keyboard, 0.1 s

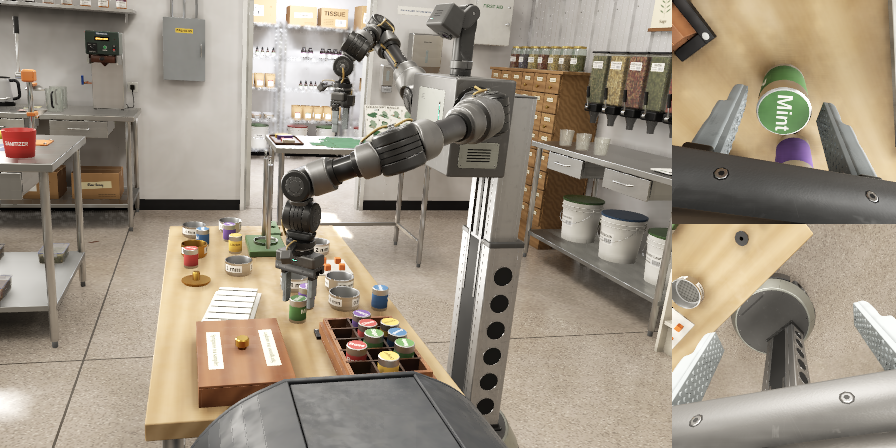R 28 242 2177, 0 100 0, 29 0 96, 110. L -58 570 1379, 0 100 0, -85 0 53, 60. Base. Camera 625, 2 26 96, 100 -6 0

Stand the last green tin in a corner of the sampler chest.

L> x25
